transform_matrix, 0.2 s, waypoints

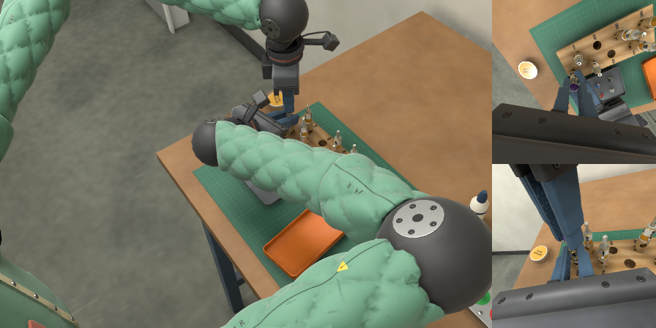R 710 237 80, 87 27 -42, 30 -96 0, 13. L 712 238 122, 1 0 -100, -51 -86 -1, 15. Camera 365 -438 869, 21 60 -77, 89 -45 -11
right matrix: 0.399 0.297 0.868 0.710 0.125 -0.955 0.269 0.237 0.908 0.002 -0.418 0.080; gripper: 0.013
left matrix: 0.859 -0.512 0.005 0.712 -0.512 -0.859 0.005 0.238 0.002 -0.007 -1.000 0.122; gripper: 0.015

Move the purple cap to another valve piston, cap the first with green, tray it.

right matrix: 0.401 0.296 0.867 0.711 0.123 -0.955 0.270 0.237 0.908 -0.001 -0.419 0.080; gripper: 0.000
left matrix: 0.862 -0.507 0.004 0.712 -0.507 -0.862 0.004 0.238 0.001 -0.005 -1.000 0.121; gripper: 0.025
